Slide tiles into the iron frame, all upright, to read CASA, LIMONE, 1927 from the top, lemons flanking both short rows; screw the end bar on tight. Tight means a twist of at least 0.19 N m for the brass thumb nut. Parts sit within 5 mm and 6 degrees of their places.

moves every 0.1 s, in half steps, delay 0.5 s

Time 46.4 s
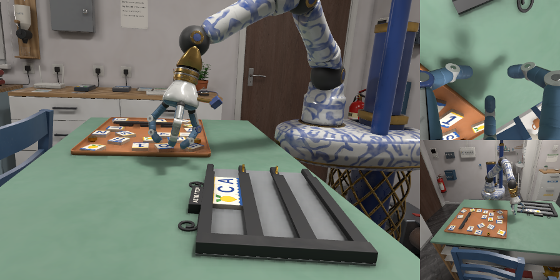C514 R476552440482595473423469444057t500464638i532518638m468518638e557459484

R414502588490524490500
R418506587490524490500
R435518567490520492500
R453528547492514496500
R474520524
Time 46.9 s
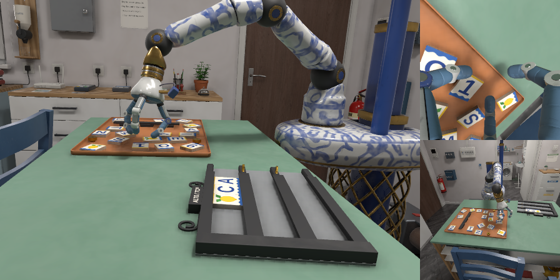C514 R453552464485594468410474466058t500463638i532518638m468518638e539468497

R492508508498502500500
hold
hold
R500514496
R500528492
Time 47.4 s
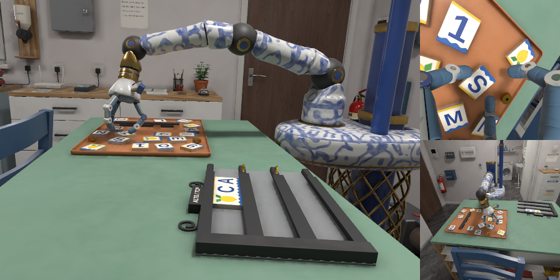C514 R434555483487592464403481486058t500463638i532518638m468518638e523488512

R500530494
R500524498t500502498i497499497m503499497
R500516500t500505494i496498494m504498494
R498510498i496498495m504497495
R498508498t500503497i496498497m501499499
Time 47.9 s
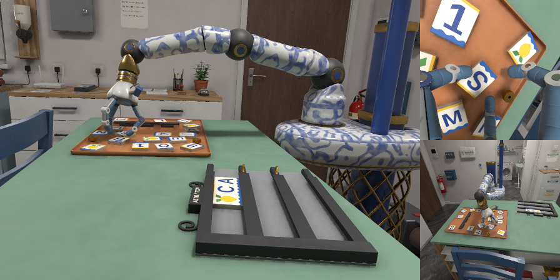C514 R433558484487592463403481487058t500463638i532518638m468518638e522491514

R500504498t500499503i499499500m502498500
Rt500501504i497498500m504497500
Ri497498500m505496499
R498496498t500503500i495497497m506495496
R502484496502496500500t500504497m506495496
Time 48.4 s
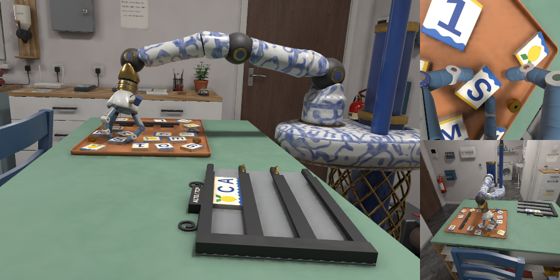C514 R433564483487592463403481487051t500467634i528516634m471517634e521494513

R520464486504486502500t500506496i497498498
R540450473506476502500t500505496m504495498
R565460455512462502500
R583482441514448502500
R593494436514442500500
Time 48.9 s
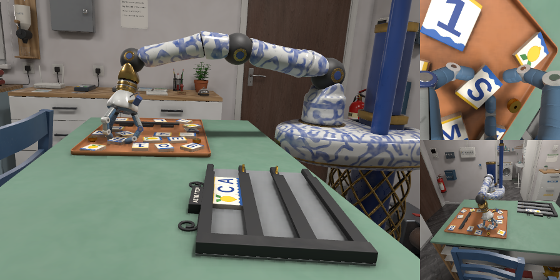C514 R433563483487592463403481487047t500466636i524514633m473517634e521494513

R597498436512442498500e543460447
R597500436510440496500t500504499m503494498
R595500438508440496500
R593498438506442496500
R593498436504440494500
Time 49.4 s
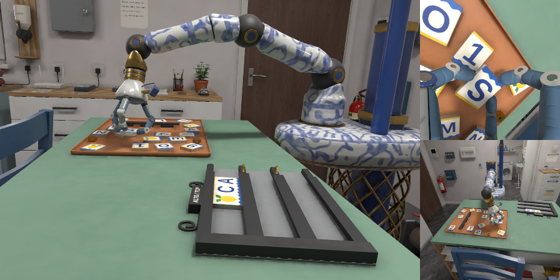C514 R446555474494594468411480458043t500467634i521512631m474517633e529479505

R593498436502440492500
R593498436500440492500
R593498436498442490500e529500467
R593498436496442490500
R593498436494442488500
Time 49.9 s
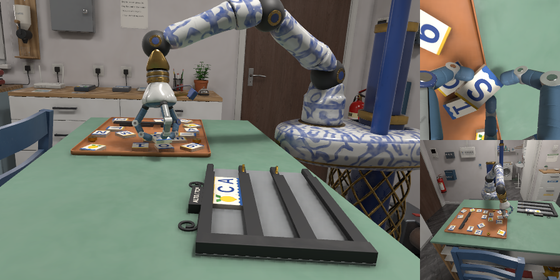C514 R470555459509597476443485419043t500467634i521512631m474517633e540469493

R589498442492446488500
R573504451492456490500
R551510467494470492500
R526508480496484494500
hold
